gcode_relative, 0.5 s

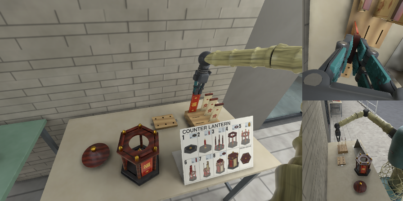R 797 -535 251, 0 1 -100, -100 3 0, 11. Base. Head -15 37. Camera 134 -23 764, 77 -20 -61, -26 -97 0

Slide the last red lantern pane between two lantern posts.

G91 G1 X-8.9 Y15.2 Z80.6 A-0.3 B-0.1 C-3.5 S0.0
